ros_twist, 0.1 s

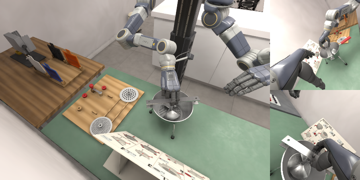R 523 237 180, 18 15 -97, 75 62 23, 23, tips 15 27 124, 24 65 125, 7 65 125, -10 43 56, -22 41 51. L 405 443 277, 26 -23 -94, -69 63 -35, 96, tips 15 12 123, 21 -106 124, 4 -106 125, -13 -107 122, -28 -104 102. Base. Camera 916 357 710, -49 -43 -76, -60 80 -5

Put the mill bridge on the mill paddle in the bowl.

right_twist: {linear: {x: 0.002, y: 0.004, z: -0.004}, angular: {x: -0.05, y: 0.02, z: 0.00}}
right_gripper: {position: 0.008}
right_thumb: {thumb_x: 0.000, thumb_y: 0.000, thumb_z: 0.000}
right_index: {index_x: 0.000, index_y: 0.000, index_z: 0.000}
right_middle: {middle_x: 0.000, middle_y: 0.000, middle_z: 0.000}
right_ring: {ring_x: 0.000, ring_y: 0.000, ring_z: 0.000}
right_little: {little_x: 0.000, little_y: 0.000, little_z: 0.000}
left_twist: {linear: {x: 0.000, y: 0.000, z: 0.000}, angular: {x: 0.00, y: 0.00, z: 0.00}}
left_gripper: {position: 0.096}
left_thumb: {thumb_x: 0.000, thumb_y: 0.000, thumb_z: 0.000}
left_index: {index_x: 0.000, index_y: 0.000, index_z: 0.000}
left_middle: {middle_x: 0.000, middle_y: 0.000, middle_z: 0.000}
left_ring: {ring_x: 0.000, ring_y: 0.000, ring_z: 0.000}
left_little: {little_x: 0.000, little_y: 0.000, little_z: 0.000}
cmd_vel: {linear: {x: 0.000, y: 0.000}, angular: {z: 0.00}}
